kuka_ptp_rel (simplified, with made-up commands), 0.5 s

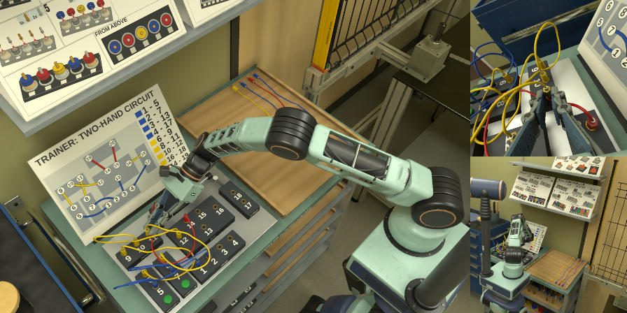R joints -34 65 -21 82 96 62 51, 567 417 67, 2 79 -61, 100 -7 -6, 11. Torso joints 387. Base. Camera -26 697 1208, 42 -44 -80, -71 -71 1

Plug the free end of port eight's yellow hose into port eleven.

PTP_REL {A1 0.36, A2 -0.99, A3 0.42, A4 0.89, A5 0.06, A6 0.03, A7 -0.84}
GRIP(0.0)
